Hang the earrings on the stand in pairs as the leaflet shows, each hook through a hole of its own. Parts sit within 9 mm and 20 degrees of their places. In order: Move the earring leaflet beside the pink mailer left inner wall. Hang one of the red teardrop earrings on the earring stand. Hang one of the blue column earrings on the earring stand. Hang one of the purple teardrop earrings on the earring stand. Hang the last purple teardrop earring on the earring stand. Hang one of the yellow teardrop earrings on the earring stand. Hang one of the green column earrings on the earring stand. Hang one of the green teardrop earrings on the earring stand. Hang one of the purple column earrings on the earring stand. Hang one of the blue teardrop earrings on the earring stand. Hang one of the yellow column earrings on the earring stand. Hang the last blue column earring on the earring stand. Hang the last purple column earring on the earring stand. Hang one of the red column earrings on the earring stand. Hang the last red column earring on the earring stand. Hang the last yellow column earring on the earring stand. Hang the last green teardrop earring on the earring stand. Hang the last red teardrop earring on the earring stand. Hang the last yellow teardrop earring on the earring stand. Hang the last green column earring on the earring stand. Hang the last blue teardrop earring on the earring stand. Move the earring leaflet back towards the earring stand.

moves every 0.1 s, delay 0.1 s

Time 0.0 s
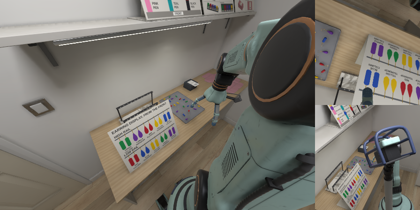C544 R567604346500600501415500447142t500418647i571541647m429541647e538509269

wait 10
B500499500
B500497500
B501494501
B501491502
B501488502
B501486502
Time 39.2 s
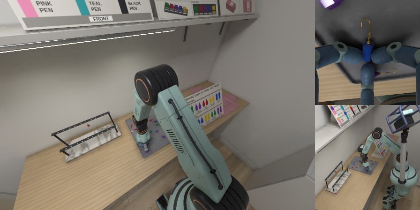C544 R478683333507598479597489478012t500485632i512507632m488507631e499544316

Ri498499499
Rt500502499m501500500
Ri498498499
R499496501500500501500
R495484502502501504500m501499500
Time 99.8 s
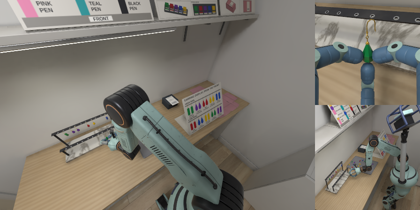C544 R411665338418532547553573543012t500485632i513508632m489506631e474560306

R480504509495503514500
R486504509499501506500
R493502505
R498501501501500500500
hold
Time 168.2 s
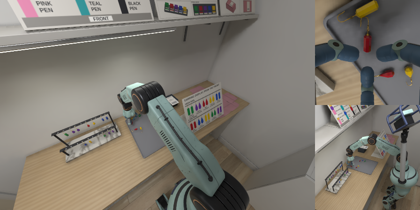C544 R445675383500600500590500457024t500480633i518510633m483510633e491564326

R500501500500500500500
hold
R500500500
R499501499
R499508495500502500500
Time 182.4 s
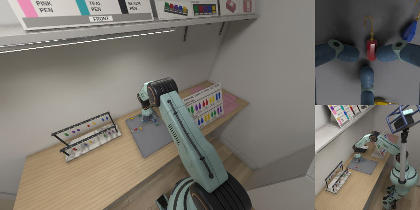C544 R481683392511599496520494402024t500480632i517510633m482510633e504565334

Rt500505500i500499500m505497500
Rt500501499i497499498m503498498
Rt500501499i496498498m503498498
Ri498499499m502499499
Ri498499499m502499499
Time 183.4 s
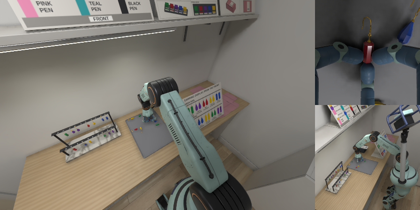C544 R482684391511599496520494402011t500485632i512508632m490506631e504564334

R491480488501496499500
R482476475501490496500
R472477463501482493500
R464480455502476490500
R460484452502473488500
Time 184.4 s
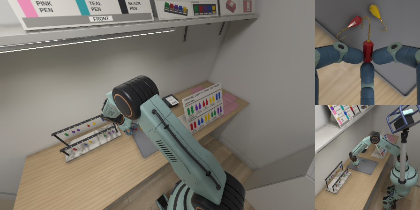C544 R452667355534591523578487439011t500485632i513508632m490505631e483549306

R454496457512470488500
R451496458514470490500
R449497459515472492500
R448497461516475494500
R446498463517477496500
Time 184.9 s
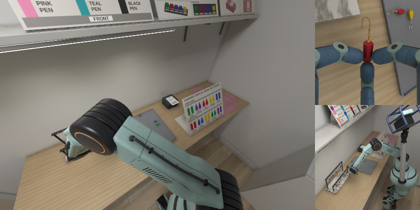C544 R423664331525572565597476489011t500485632i513508632m490505631e465556279

R445499466517481500500
R444501469516484503500
R443502473515488506500
R441503477514491510500
R442504483512494513500
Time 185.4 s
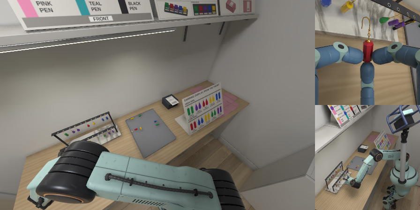C544 R391663314500548588597479512011t500485632i513508632m490505631e453575262

R446506490510497515500
R457507500507500515500
R468508507504502514500
R480507511502502511500
R489505513501502508500
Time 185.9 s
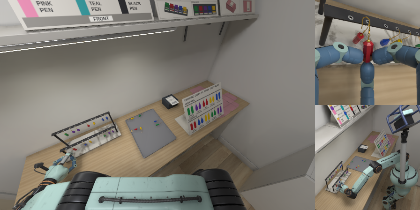C544 R368665311489534593599500512011t500485632i513508632m490505631e449598258

R495503510
hold
hold
hold
R499503502
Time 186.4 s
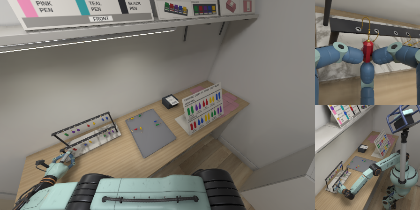C544 R365667314488533594599507510011t500485632i513508632m490505631e449605259

R497505503
R497505503
R499504504t500503499i499497500
R500503504
R500502503
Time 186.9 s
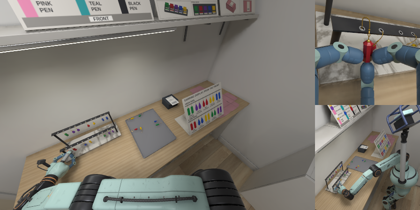C544 R364669316488533594599507510011t500486632i513508632m490505631e450610259

hold
Rt500501499i499498499
Rm499501501
Ri499499499
Rt500500499
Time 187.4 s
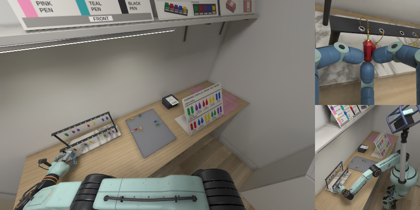C544 R364669316488533594599507510011t500486632i513508633m491505631e450610260

R501501500
R502502500t500499500
R502504499t500501500
R502505498i498498498m501499499
hold
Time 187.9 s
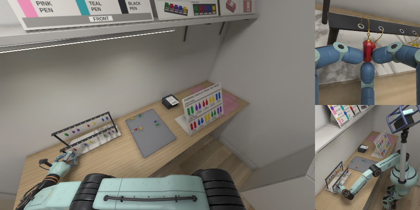C544 R365670316488533594599507510011t500485632i513508633m490506632e449610260

R501501499t500502499i497498498m502499499
Ri498499499
Rm501500500
hold
Rt500501500i500499500m500499500
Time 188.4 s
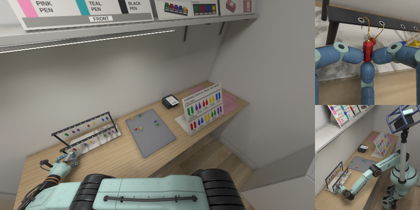C544 R365671316488533594599507510010t500486632i512508632m491505631e449610259

Rt500499500i501500500m500500499
Rt500497500i502501500m498501500
Rt500495500i504502500m496503500
Rt500495500m493504501
hold
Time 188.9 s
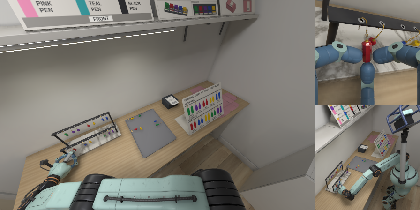C544 R365671316488533594599507510016t500482632i515509632m488507631e450610259

hold
Ri501500500
R505497497499500498500
R515491492497499495500m499501500
R528486496492505500500
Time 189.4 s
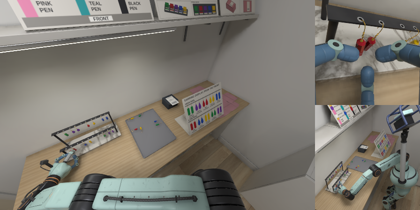C544 R367670315489534593599505510023t500480632i517510632m484509632e449601260

R539483507485516512500
R541484515482524521500
R536487517483527525500
R532490518485530527500
R528491517487531527500
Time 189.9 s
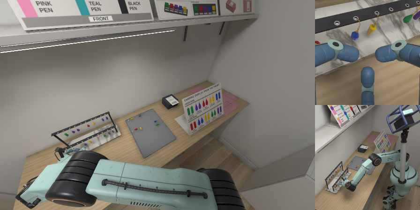C544 R386663319504557582590534472024t500480632i517510632m483510632e455573269

R526492517488532526500
R525493517489533525500
R522493517491533523500
R522493517492534523500
R522494516493535522500
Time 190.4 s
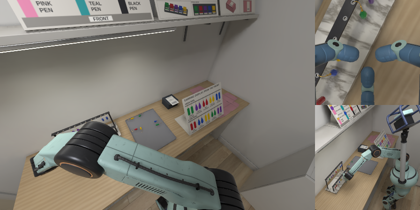C544 R399660327515575564540554426024t500480632i517510632m483510632e461562278

R521495516494536521500
R521495517495537520500
R520495517495537519500
R520496518496537518500
R520496518497537516500
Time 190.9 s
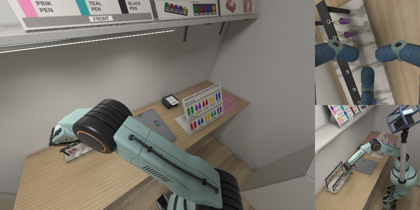C544 R412657337518590540455544423024t500480632i517510632m483510632e471552290

R520496518497538515500
R520496519497539515500
R521497520497539514500
R521498521498539513500
R520498522498540512500
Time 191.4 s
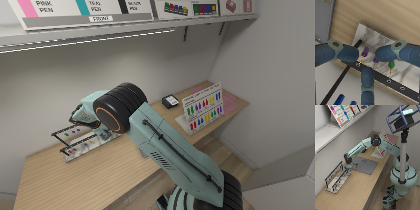C544 R422655346515596524408523469024t500480632i517510632m483510632e478548298

R520499523498540512500
R521500525498540511500
R521501527498540509500
R520502529498540509500
R519505533499541509500
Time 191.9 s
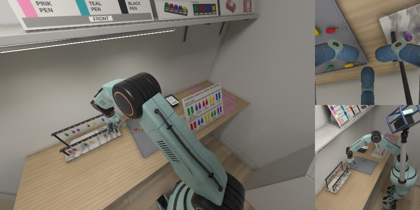C544 R433655359508599511409502542024t500480632i517510632m483510632e487546307

R518508537499540508500
R516512541499540508500
R513518545500539507500
R510525549501537507500
R505528544501528506500
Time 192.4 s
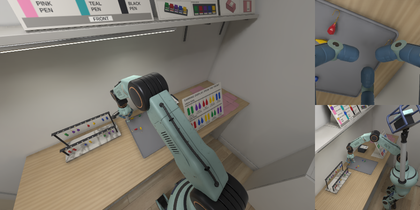C544 R442661380499600507465493594024t500480632i517510632m483510632e492553320

R500526532501517504500
R498522520501509502500
R498518510
R499512504501500500500
hold
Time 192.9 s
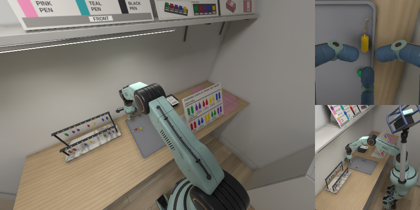C544 R443675396495600508496492600024t500480632i517510632m483510632e492570329

hold
R500501500
R503505501498500499500
R506510501495500497500
R508512502494500496500
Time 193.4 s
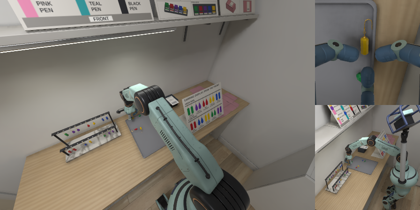C544 R444677396496600506496493600024t500480632i517510632m483510632e492571330

R507512502495500496500
R504510501497500498500
R502508500
R502506497
R504504493
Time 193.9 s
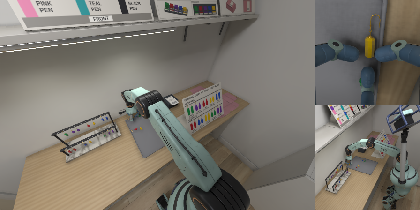C544 R447682396500600500496500600024t500480632i517510632m483510632e492579333

R505502492
R505502492
R504502492
R504502492
R505501492
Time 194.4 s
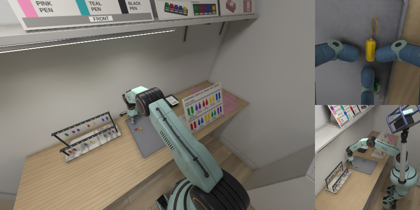C544 R449684392500600500496500600024t500480632i517510632m483510632e492575332

R505500492
R505500493
R504499493
R501492497
R498484501
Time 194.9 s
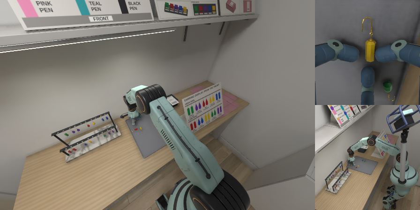C544 R452682388500600500496500600024t500480632i517510632m483510632e493569330

R493480501500501500500
R490481498500502500500
R492489498
hold
hold
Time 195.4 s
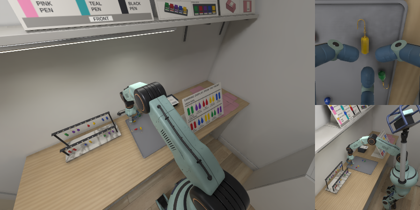C544 R448675388500600500498500600024t500480632i517510632m483510632e493566328

hold
R507509501500501500500
R513518501
R510519501
R503516500
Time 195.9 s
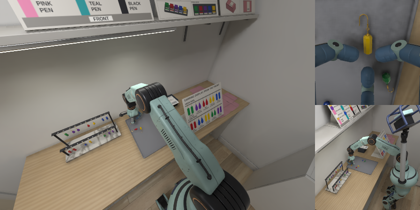C544 R452680389500600500499500600024t500480632i517510632m483510632e493567329

R499511500
R500506499
R503500496
R505496493
R503497494
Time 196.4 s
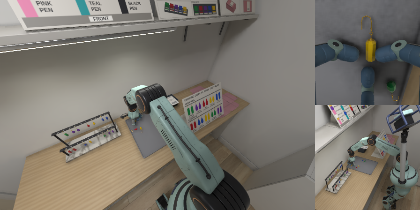C544 R453683387500600500499500600024t500480632i517510632m483510632e493569330

hold
hold
hold
hold
hold
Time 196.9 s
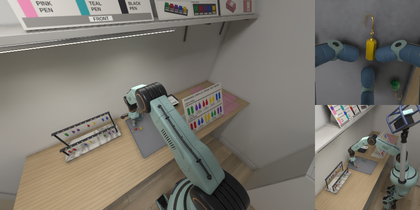C544 R453683386500600500499500600024t500480632i517510632m483510632e493567329

R499502502t500505500i496498500m504498500
R498504503
R499504502t500505500
Rt500500499i499499500m501499500
Rt500500499i498499499m501499499
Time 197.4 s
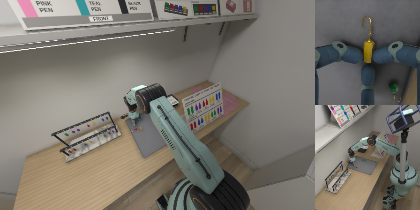C544 R453684387500600500499500600015t500485632i513508632m486508632e493569330

Rt500501499i498499499m502499499
Rm502499499
hold
Ri498499499
Rm501499500
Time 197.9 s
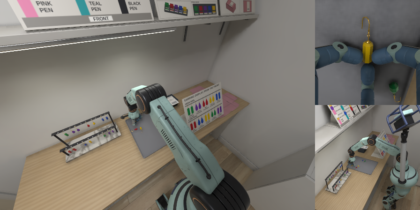C544 R453684387500600500499500600013t500485631i512508632m488507631e493569330

R499498499
R499488495499502501500i499498499
R498477488499505504500t500502500
R495473476495516510500
R493474467491528515500
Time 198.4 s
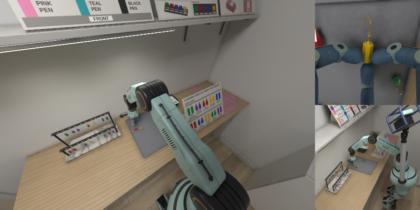C544 R452677383495600499506501600012t500485632i512508632m489506631e494564328

R492478465490534517500t500502499i498497499m501500500
R491483465490537516500
R490486466491538514500
R488488466492539512500
R484488462497536509500
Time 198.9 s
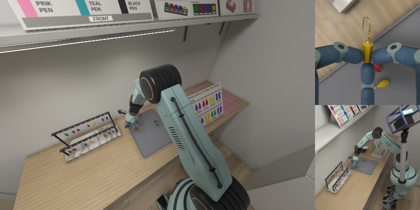C544 R445666362462593499567528568011t500486632i512508632m490506631e502542317

R480489457504529505500
R476490454514514500500
R473492453523500495500
R467495456528496495500
R461497462529500499500
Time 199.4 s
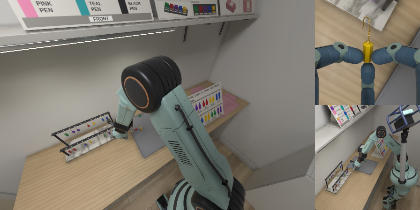C544 R433661341464588530581514557011t500486632i512508632m490506631e496532300

R454500469525511504500
R451503475522522509500
R450508485520526513500
R450512493520525515500
R459513503516520513500
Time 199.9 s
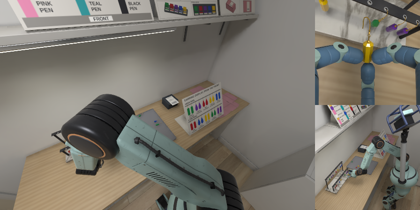C544 R408662329472561574595504532011t500486632i512508632m490506631e472545281

R470512511510514510500
R481510515506508507500
R489508514503503505500
R495504508
hold
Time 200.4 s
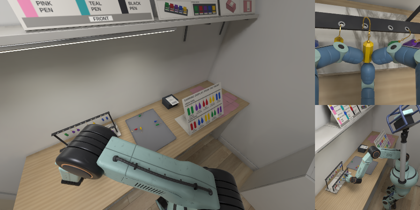C544 R396668334480547586598515514011t500486632i512508632m490506631e459566277

R500500501500500500500
hold
hold
R501500502
R501500503
R501501504
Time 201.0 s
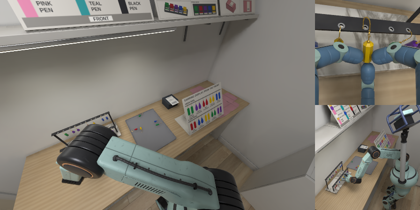C544 R396668335480547586598515514011t500486632i512508632m490506631e459567278

R500503504
R500503503
R500502502
R500502501
hold
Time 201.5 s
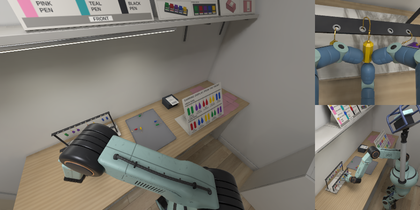C544 R396669337480547586598515514011t500486632i512508632m490506631e458568279

hold
hold
R500501499t500503498i499497499
R501503498
R501504498
R500504498
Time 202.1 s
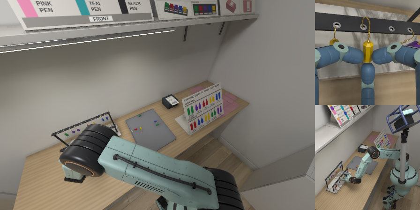C544 R396670336480547586598515514011t500486632i512508633m490506631e458568279

R500503499
Rt500502499
hold
hold
Rt500501499i499499499
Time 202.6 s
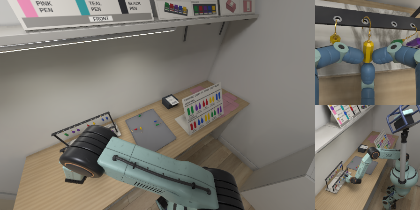C544 R396671336480547586598515514011t500486632i512508633m490506631e458569279

Rt500500499i499500500
Rt500498500i502501500m498501500
Rt500495500i504502500m496502500
Ri505503500m495503500
Ri504502500m495503501
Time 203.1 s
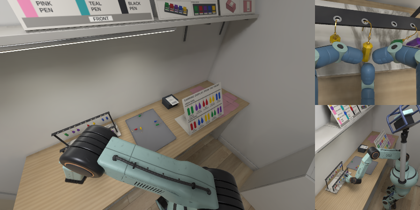C544 R396671336480547586598515514014t500484632i513509633m488507631e458569279

hold
Rt500499501i501500500
R504497495500499498500
R512492488500496494500m499500501
R520489489502489487500
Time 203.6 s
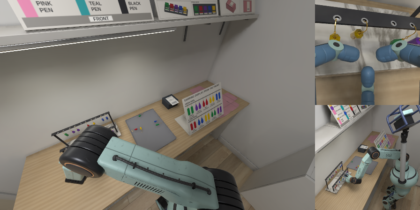C544 R397671335480547586598514515023t500480633i517510633m484510632e458568278

R526490497504481478500
R528492505506476472500
R527494510507474470500
R523496513507474471500
R521497514508474471500
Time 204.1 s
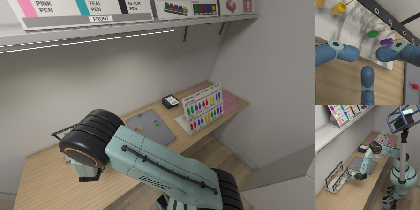C544 R411666335469551580579467551024t500480633i517510633m483510633e467553283

R520497515509473471500
R518498515509473472500
R517498515509473472500
R516498514509473473500
R515499514510473474500
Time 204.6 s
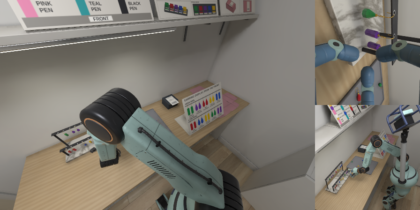C544 R421664342459558571517429568024t500480633i517510633m483510633e477545292

R514499515511472474500
R513499515512471475500
R513499514512471476500
R512499514512471476500
R511499514513471476500
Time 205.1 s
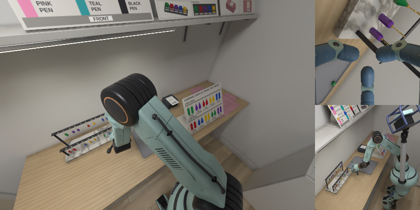C544 R427664349454564561454424546024t500480633i517510633m483510633e484542299

R511500514513470476500
R510500514513470477500
R509499514514470478500
R509500513514470478500
R510500513513470478500
